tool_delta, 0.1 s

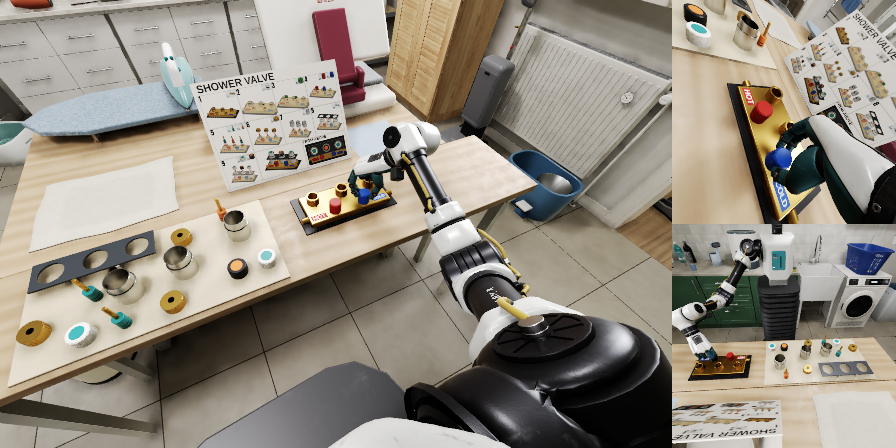R 91 573 574, 0 100 0, -92 0 39, 24, tips 15 27 124, 24 66 125, 7 66 125, -10 40 60, -21 40 55. Base. Camera 630, 1 78 63, 100 -2 0

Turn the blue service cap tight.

R500499499500500552485t503533487i497482494m499482493r500501497l500500499 B500500500
